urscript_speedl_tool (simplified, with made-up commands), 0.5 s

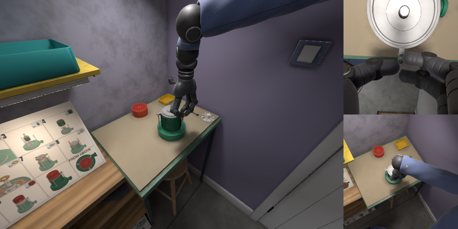R 53 365 496, 0 100 0, 69 0 72, 1, tips 0 -13 158, 15 12 160, -15 8 159. Base. Head -8 36. Camera 536, 0 59 80, 100 0 0

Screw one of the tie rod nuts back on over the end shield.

speedl(in_tool([0.000, 0.000, 0.005, 0.00, 0.00, 0.00]), a=5)
rq_move(255)
set_thumb([0.000, 0.000, 0.000])
set_index([0.000, 0.000, 0.000])
set_middle([0.000, 0.000, 0.000])
set_base([0.000, 0.000, 0.000])
set_head([0.00, 0.00])
